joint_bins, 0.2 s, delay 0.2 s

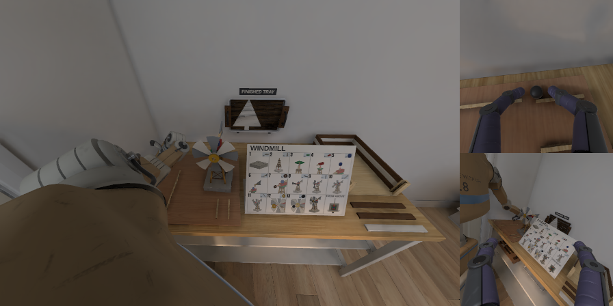R joints 41 56 -13 85 -83 52 105, 382 -258 366, 5 100 -7, 95 -3 30, 126, tips 0 -74 146, 0 74 147. L joints 16 41 10 46 43 -83 152, 174 777 37, -45 50 -75, 74 67 0, 39, tips 0 28 146, 0 -27 146. Torso joints 515. Base. Head 48 41. Camera 76 63 633, 50 56 -66, 74 -67 0

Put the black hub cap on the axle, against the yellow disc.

128 128 128 128 128 128 128 255 128 128 128 128 128 128 128 128 128 128 128 128 128 79 128 128 128 128 128 128 128 128 128 128 128 128
